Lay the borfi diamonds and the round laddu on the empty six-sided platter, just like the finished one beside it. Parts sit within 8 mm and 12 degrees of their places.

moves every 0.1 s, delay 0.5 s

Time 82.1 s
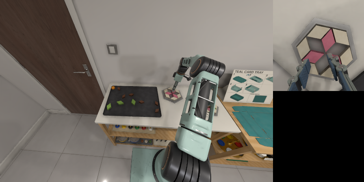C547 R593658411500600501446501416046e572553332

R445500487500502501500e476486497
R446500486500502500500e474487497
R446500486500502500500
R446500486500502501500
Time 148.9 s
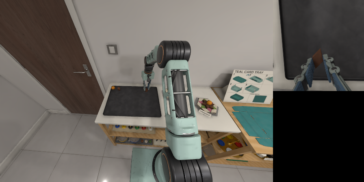C547 R527652406500600500403500475025e532536331

R556500507500494500500
R555501507500494500500
R554502507500494499500
R545504506500494499500
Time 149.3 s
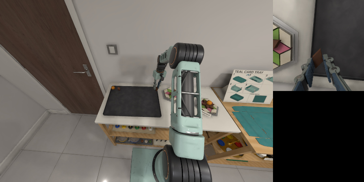C547 R551652409500600500406500467025e545539332

R537505505500495499500
R525507504500496500500
R514508502500496500500
R505505501
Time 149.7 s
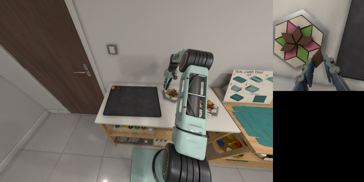C547 R576652412500600500409500458025e557545334

hold
hold
hold
R500503500
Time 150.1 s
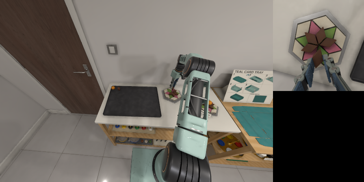C547 R590654414500600499412499452025e566554335

R500507499
R500511499
R500512500
R500512500
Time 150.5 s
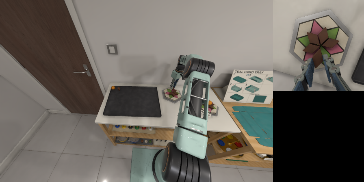C547 R590655414500600500413500451025e566556336

R500510500
R500507500
R500505500
hold
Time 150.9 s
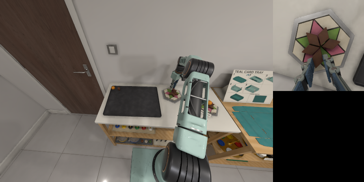C547 R590658414500600499413500451025e567556336

hold
hold
R500500500500500500505
hold
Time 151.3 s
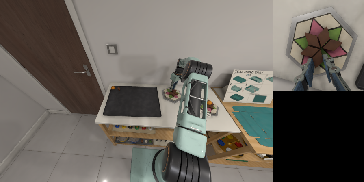C547 R591663414500600499413500451025e567559337

hold
hold
R499497500
R499491500
R492485501501502500500
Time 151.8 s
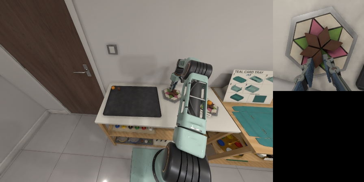C547 R591663414500600500413500451026e567559337

R480483502501504500500
R465485502500505500508
R454490503499506500500
R448495503500507500500
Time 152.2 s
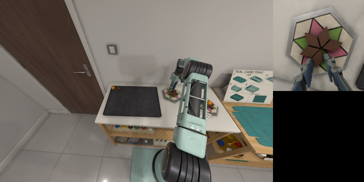C547 R590662414500600499413500451030e567559337

R446499503500507500500
R446499504500506500500
R447500504500506500500
R445500504500506501500
